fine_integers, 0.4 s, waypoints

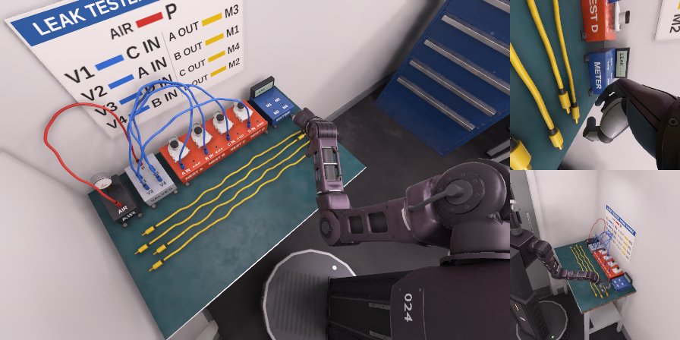R 244 -582 841, -34 -57 -75, 86 -51 0, 13, tips 14 22 91, 14 58 92, 6 36 62, -8 34 56, -18 32 50. Base. Camera 353 -13 1525, 5 -45 -89, -98 -19 4
24417,-58152,84106,22976,13158,-8797,1273,1377,2156,9065,1415,5751,9156,568,3627,6176,-810,3375,5555,-1762,3250,4983,0,0,0

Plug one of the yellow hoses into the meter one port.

24068,-58698,80130,22998,12978,-8798,1253,1367,2143,9065,1379,5750,9146,569,3629,6148,-814,3380,5508,-1740,3256,4979,-4,17,0
